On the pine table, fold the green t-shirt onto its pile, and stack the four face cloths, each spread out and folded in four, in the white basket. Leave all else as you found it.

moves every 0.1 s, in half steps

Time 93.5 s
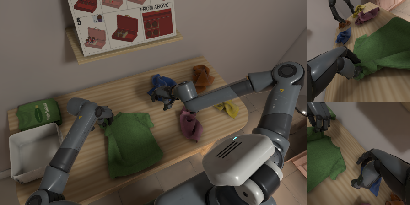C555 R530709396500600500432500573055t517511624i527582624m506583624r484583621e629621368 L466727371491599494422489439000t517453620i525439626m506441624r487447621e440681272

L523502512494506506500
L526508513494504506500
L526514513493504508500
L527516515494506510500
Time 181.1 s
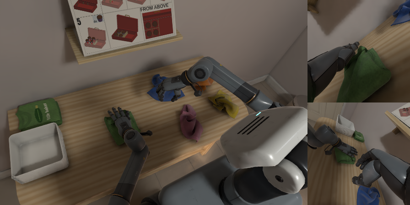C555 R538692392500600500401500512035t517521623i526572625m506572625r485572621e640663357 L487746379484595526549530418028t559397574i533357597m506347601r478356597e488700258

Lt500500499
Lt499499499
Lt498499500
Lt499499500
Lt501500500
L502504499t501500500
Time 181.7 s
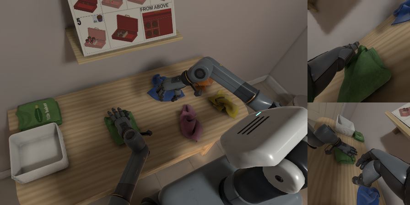C555 R538692392500600500401500512035t517521623i526572625m506572625r485572621e640663357 L487746378485596525550529418028t560397574i533357597m506347601r478356597e488700258

L501508497
L501510497
L501510497t499500500
L502510499t498499500
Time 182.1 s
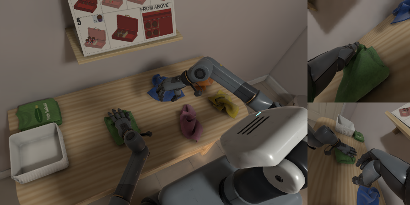C555 R538692392500600500401500512035t517521623i526572625m506572625r485572621e640663357 L487748378485596525549529418028t560397574i533357597m506347601r478356597e488700258

L502510499
L502508499
L501508497
L501510497t501500500
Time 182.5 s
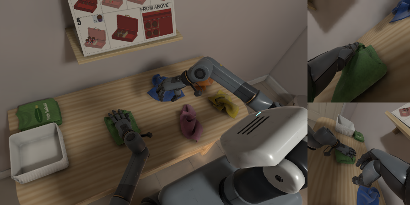C555 R538692392500600500401500512035t517521623i526572625m506572625r485572621e640663357 L487750378485596525550529418028t558397574i533357597m506347601r478356597e489700258

L501510497
L502510499
L502510499
L501508497
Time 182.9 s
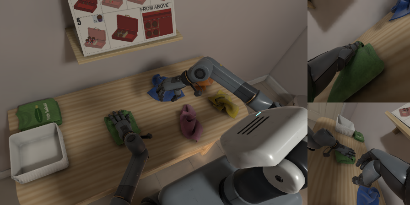C555 R538692392500600500401500512035t517521623i526572625m506572625r485572621e640663357 L487752377485596525550529418028t561398574i533357597m506347601r478356597e489700258

L501508497t498499500
L499510498
L502510499
L502508499t500500501
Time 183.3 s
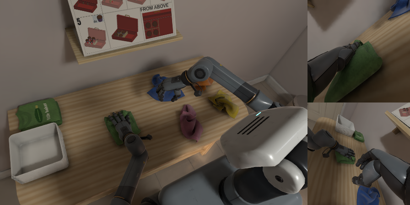C555 R538692392500600500401500512035t517521623i526572625m506572625r485572621e640663357 L487754377485596525550529418028t559397574i533357597m506347601r478356597e489700258

L502510499
L501510497
L501510497
L501510497t499500500
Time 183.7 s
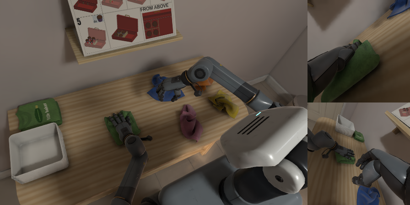C555 R538692392500600500401500512035t517521623i526572625m506572625r485572621e640663357 L488756376485596525549529418028t559397574i533357597m506347601r478356597e490701258

L502510499t498499500
L502510499t499499500
L501508497
L499506498
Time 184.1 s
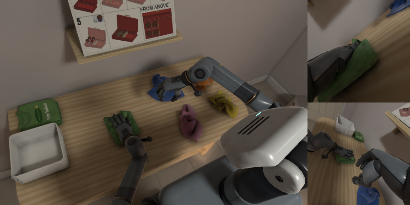C555 R538692392500600500401500512035t517521623i526572625m506572625r485572621e640663357 L488758376485596525549530418028t558397574i533357596m506347601r478355596e490701258

Lr500501501
hold
hold
L501490497
L502478496497500499500
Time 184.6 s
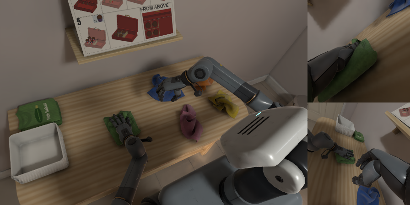C555 R538692392500600500401500512035t517521623i526572625m506572625r485572621e640663357 L488757376485596525549530418028t558397574i533357596m506347601r478356597e490701258

L502468496
L502460495
L502456495
L503456494
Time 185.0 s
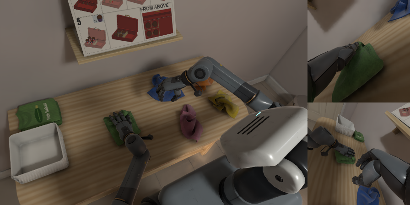C555 R538692392500600500401500512035t517521623i526572625m506572625r485572621e640663357 L488749375485596525549529418028t558397574i533357597m506347601r478356597e490701255

L503458494
L503460494
L506466490499500503500
L510470485
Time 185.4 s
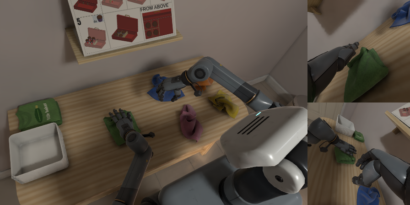C555 R538692392500600500401500512035t517521623i526572625m506572625r485572621e640663357 L489741373485596524549529418028t558397574i533357597m506347601r478356597e490701253

L513470479498498505500e500500488
L514470476498496508500
L519472473498494508500
L523474471499494510500
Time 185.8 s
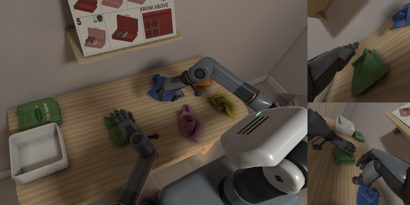C555 R538692392500600500401500512035t517521623i526572625m506572625r485572621e640663357 L492735368480595523550530419028t558397574i533357597m506347601r478356597e491701250

L524474470500494512500
L525474467497494511500
L523476468497494511500
L522480469499494510500
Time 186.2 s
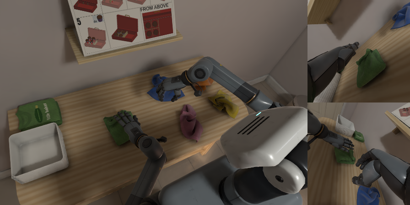C555 R538692392500600500401500512035t517521623i526572625m506572625r485572621e640663357 L497729361471593521551534421028t558397574i533357597m506347601r478356597e495702247

L519482473499494510500
L518484476498494508500
L514488480498496508500
L512490484498496505500e502500499
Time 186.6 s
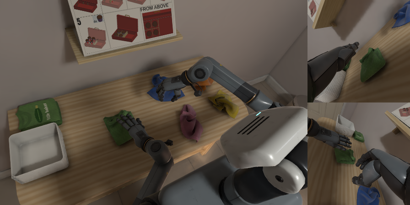C555 R538692392500600500401500512035t517521623i526572625m506572625r485572621e640663357 L501725356464591519552536423028t558397574i533357597m506347601r478356597e498702245

hold
hold
L500500500
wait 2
Lt510506502i499504505m500502502
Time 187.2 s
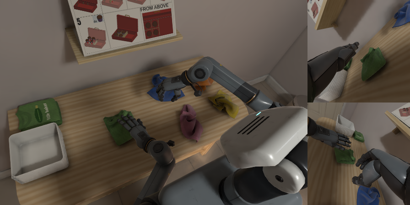C555 R538692392500600500401500512035t517521623i526572625m506572625r485572621e640663357 L502725355463591518552537423028t558397574i533357597m506347601r478356597e497702245

Lt522528517i498515515m500512511r501505506
Lt517558536i497525521m500527519r502514512
Lt486583546i497527519m500531518r503529520
Lt441591533i497523513m500530512r502523515
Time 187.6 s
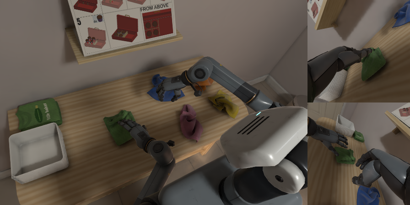C555 R538692392500600500401500512035t517521623i526572625m506572625r485572621e640663357 L502725355463591518552537423055t577448607i531380617m506371619r480370610e498702245

Lt446564516m500519506r502517509
Lt461535500m500513502r501512505
Lt485513497m500506501
Lt493505498
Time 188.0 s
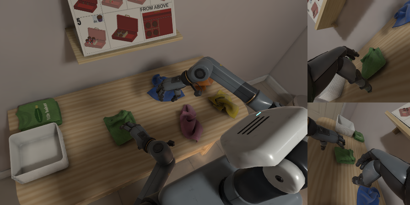C555 R538692392500600500401500512035t517521623i526572625m506572625r485572621e640663357 L502725355463591518552537423096t520511623i529393623m506392624r482391620e498702245

Lr500502501
Lt498499500i500503501m500502500r500503500
L499502503499500503500m500503500r500503500
L498508505498500505500t499495502i499505502m500502500r500502500
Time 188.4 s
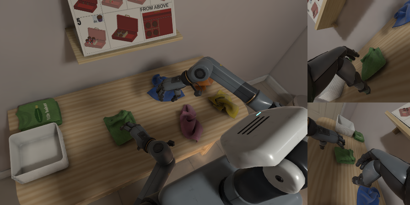C555 R538692392500600500401500512035t517521623i526572625m506572625r485572621e640663357 L502725355462591518552537423096t517512622i529395624m506394625r482395621e497702245

L498512508499498507500t500495502r500504500
L497516511500496509500t500494501i500504501m500502500r500502500e489500520
L496516514501496511500t500495500i500505500m500505500r500505500e486500524
L494518515501496513500t500495500i500505500m500507500r501507500
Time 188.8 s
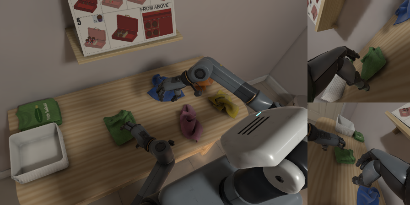C555 R538692392500600500401500512035t517521623i526572625m506572625r485572621e640663357 L501728357456588517551540424089t517505624i528401625m506397625r482398621e496702249

L494520515500496512500t500496500m500510500r500505500
L494520515500496512500t500495500i500504500m500506500r501506500
L494520515500496509500t500495500m500505500r500505500
L494522515500496509500t500495500i500503500m500505500r500505500
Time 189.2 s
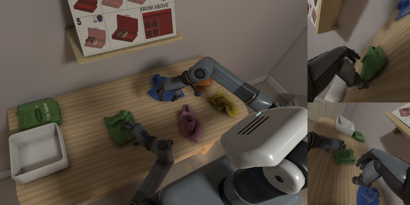C555 R538692392500600500401500512035t517521623i526572625m506572625r485572621e640663357 L499732360448584516550545426077t517499624i528406625m506406624r483406621e497702254

L493520513t500495500i500503500m500505500r500505500
L495518512500500504500i500503500m500505500r500505500
L494516510i500503500
L495516507i500503500m500502500
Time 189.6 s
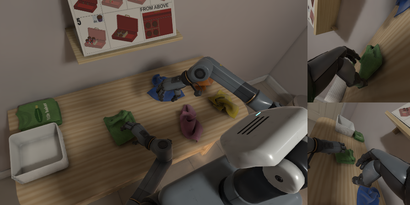C555 R538692392500600500401500512035t517521623i526572625m506572625r485572621e640663357 L498736363444582515549547426068t517495624i528410625m506411625r484412621e497702257

L495516507i500499500
L495516507t500493500i500502500m500502500
L495514507t500499500m500501500
L495514507t500496500m500502500
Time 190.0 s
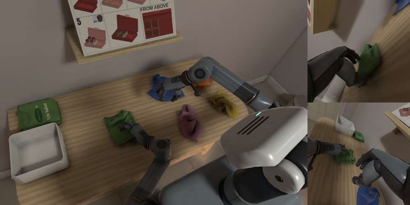C555 R538692392500600500401500512035t517521623i526572625m506572625r485572621e640663357 L497740365444582515549547426062t517491624i527411625m506413625r484412621e497702259

L495510507t500503500m500499500
L495508507t500502500i500502500m500501500r500501500
L495506507m500499500
L495504507t500499500i500500499m500502500r500502500
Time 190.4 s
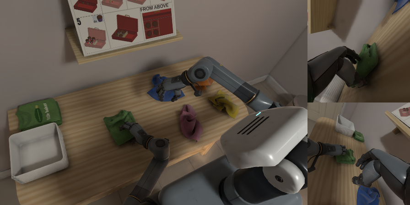C555 R538692392500600500401500512035t517521623i526572625m506572625r485572621e640663357 L496741366444582515549547426063t517493624i527413625m506413625r484413621e497701260

L493504508i500499500m500501500r500505500
L493504511t501492500i500503500m500503500r501506500
L493504511t501481498i499510500m500506499
L493502508t502470495i499517499m500509499r500503500
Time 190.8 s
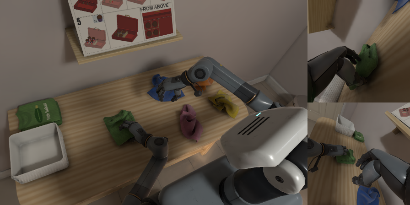C555 R538692392500600500401500512035t517521623i526572625m506572625r485572621e640663357 L494742369444582515549547426052t517485623i527417625m506416624r484418621e496701262

L496500505t503466491i498521497m500513498r500505500
L498500504t502478494i499516497m500512499r501509500
Lt501494499i499508498m500510499r501511500
Lt499507504i500501501m500506501r501511500
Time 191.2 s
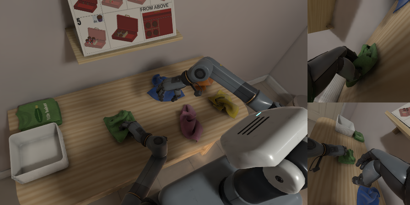C555 R538692392500600500401500512035t517521623i526572625m506572625r485572621e640663357 L494742369444582515549547426008t519458618i525434623m506430623r485427621e496701263

L500500500t499511504i500498501m500502501r501508500
L500502500t499512503i500497501m500498501r500502500
Lt499515503i501493501m500493501r499494500
Lt499516502i501490501m500490501r499489500
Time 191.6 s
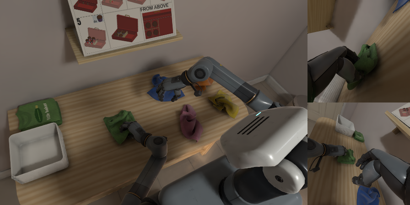C555 R538692392500600500401500512035t517521623i526572625m506572625r485572621e640663357 L494742369444582515549547426024t517471622i526431624m506430624r486432621e496701263

Lt499513502i501491501r499490500
Lt500508500m500495500
Lt500504500
hold
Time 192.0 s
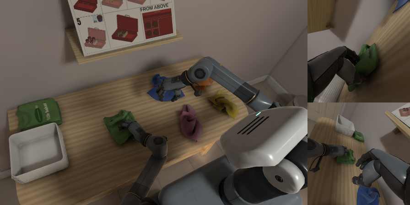C555 R538692392500600500401500512035t517521623i526572625m506572625r485572621e640663357 L494742370444582515549547426045t517484623i526422625m506422625r485422621e496701263

Lt500499500i500502500m500502500r500502500
hold
L500502500t500498500
Lt500497500i500502500r500505500
L500502500t501487498i499508499m500503499r501506500
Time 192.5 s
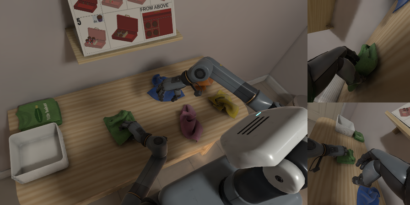C555 R538692392500600500401500512035t517521623i526572625m506572625r485572621e640663357 L494743370444582515549547426040t517481623i526425625m506424625r485426621e496701263

Lt502478495i499513497m500506498
Lt502479495i499512497m500507498r500504500
Lt501490498i500507499m500506500r500504500
Lt500500501i500501501r500505500
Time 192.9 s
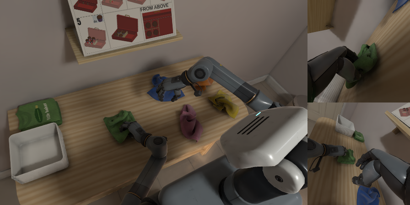C555 R538692392500600500401500512035t517521623i526572625m506572625r485572621e640663357 L494743370444582515549547426012t518463620i525436623m506431623r486432621e496701263

L501502497t499505502r500505500
Lt499505502r500504500
L500502500m500501500r500504500
L500502500t500503501
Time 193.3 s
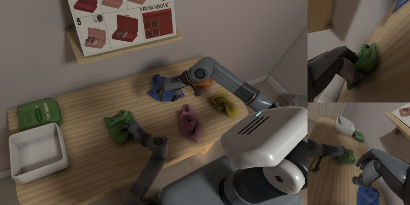C555 R538692392500600500401500512035t517521623i526572625m506572625r485572621e640663357 L494743369444582515549547426017t517468622i525436624m506433624r486437621e496701263

L500502500i500500501m500501501r500501500
Lt500503501i500499501m500500501r500497500
L499502498t500501501m500499501r500499500
L501502497t500492499i500504499m500502500r500501500
L501502497t502480494i499511497m500506498r500503500
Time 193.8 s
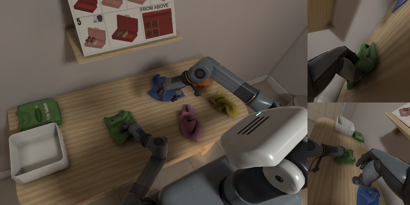C555 R538692392500600500401500512035t517521623i526572625m506572625r485572621e640663357 L494744369444582515549547426018t517469623i525435625m506433625r486437621e496701262

L502502496t503471488i499517494m500510497r500503500
L502504496t504471486i499518493m500510496r500503500
L504504495i499518493m500509497
L503504494r500502500
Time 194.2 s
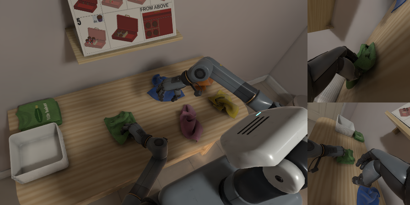C555 R538692392500600500401500512035t517521623i526572625m506572625r485572621e640663357 L495744368444582515549547426004t517459621i525439624m506437623r486440621e497701262

L503502494t504474487i498519493m500509497r500502500
L502502495m500510497r500502500
L502504496i498520492m500510496r500503500
Lt504473486i498521492m500511496
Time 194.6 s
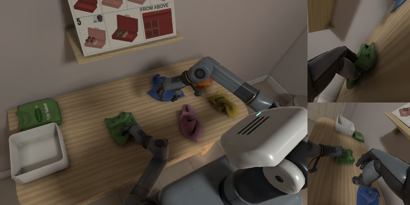C555 R538692392500600500401500512035t517521623i526572625m506572625r485572621e640663357 L495744367444582515549547426004t517459621i525439624m506438624r486442621e497701261

hold
hold
L499502498r500502499
L501502497t504472485i498521491
hold
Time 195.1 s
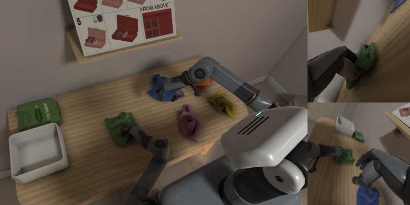C555 R538692392500600500401500512035t517521623i526572625m506572625r485572621e640663357 L495744367444582515549547426003t517459621i525439625m506438624r487443621e497701261

hold
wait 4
L498494501
L497488502499500498500
L496480505496500498500
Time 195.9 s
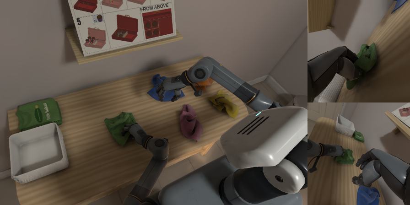C555 R538692392500600500401500512035t517521623i526572625m506572625r485572621e640663357 L495743367445582515549546426003t517459621i525439624m506438624r487443621e497701261

L496474505i498521491
L497470506499500498500
L497470506496500498500
L495466507496500498500e492498507
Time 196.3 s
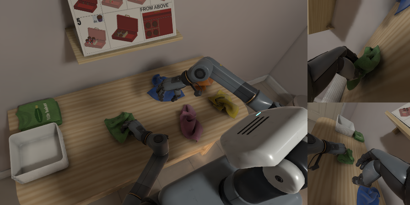C555 R538692392500600500401500512035t517521623i526572625m506572625r485572621e640663357 L494737369446583513550543425003t517459621i525439624m506438624r487443621e497701261

L495464507496500498500e479494512
L494466506496500498500e472494516
L493466508496502498500e478494515
L492468509495502496500e479494516
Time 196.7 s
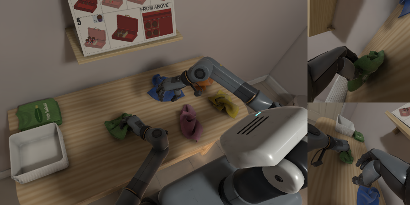C555 R538692392500600500401500512035t517521623i526572625m506572625r485572621e640663357 L493729370448585511550540423003t517459621i525439624m506438624r487443621e492700264

L492464509495500496500e473490522
L489464509494502497500e465486524
L485462511491502496500e465484524
L484462512491502496500e475488521
